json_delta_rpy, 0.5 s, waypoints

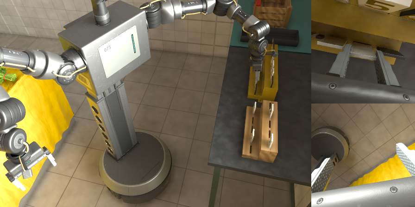R 319 -567 346, 0 0 -100, 0 -100 0, 110. L 536 591 98, 16 8 -98, 45 -89 0, 41. Base. Camera 965 -564 1154, -51 45 -74, 72 69 -8

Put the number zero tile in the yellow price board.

{"right": {"position": {"x": -0.1, "y": 0.2, "z": 0.1}}, "left": {"position": {"x": 0.2, "y": 0.1, "z": -13.5}, "grip": 0.28}, "base": {"forward": 0.1, "left": 0.0, "turn_left": 0.0}}
